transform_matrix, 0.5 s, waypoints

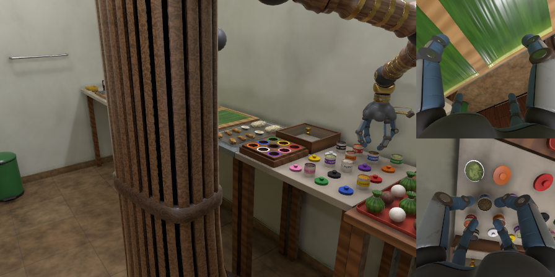R 735 -337 90, -1 1 -100, -77 64 1, 67, tips 0 -47 179, 40 0 179, 0 40 179, -40 0 179. L 617 736 163, 0 0 -100, 0 -100 0, 195, tips 0 110 179, 110 0 179, 0 -110 179, -110 0 179. Base. Camera -667 -752 581, 67 67 -34, 70 -71 -2
right matrix: -0.641 -0.768 -0.005 0.735 -0.768 0.641 0.005 -0.337 -0.001 0.007 -1.000 0.090; gripper: 0.067; thumb: 0.000 -0.047 0.179; index: 0.040 0.000 0.179; middle: 0.000 0.040 0.179; ring: -0.040 0.000 0.179
left matrix: 1.000 -0.001 -0.002 0.617 -0.001 -1.000 0.001 0.736 -0.002 -0.001 -1.000 0.163; gripper: 0.195; thumb: 0.000 0.110 0.179; index: 0.110 0.000 0.179; middle: 0.000 -0.110 0.179; ring: -0.110 0.000 0.179
base: 0.000 0.000 0.000

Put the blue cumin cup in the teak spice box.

right matrix: -0.607 -0.795 0.000 0.735 -0.795 0.607 -0.001 -0.338 0.001 -0.001 -1.000 0.086; gripper: 0.052; thumb: 0.000 -0.037 0.179; index: 0.032 0.000 0.177; middle: 0.000 0.032 0.177; ring: -0.032 0.000 0.177
left matrix: 1.000 -0.001 -0.003 0.617 -0.001 -1.000 0.002 0.736 -0.003 -0.002 -1.000 0.163
